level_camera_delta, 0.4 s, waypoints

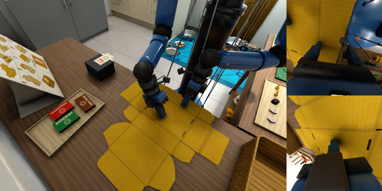R 99 530 315, 41 84 -35, -66 54 53, 0. L 234 536 405, -15 97 -19, 61 24 76, 80. Base. Camera 1308, 2 78 63, 100 -2 0

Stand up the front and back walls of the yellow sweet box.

R508506511502500500501 L489487485502501503500 B500500500
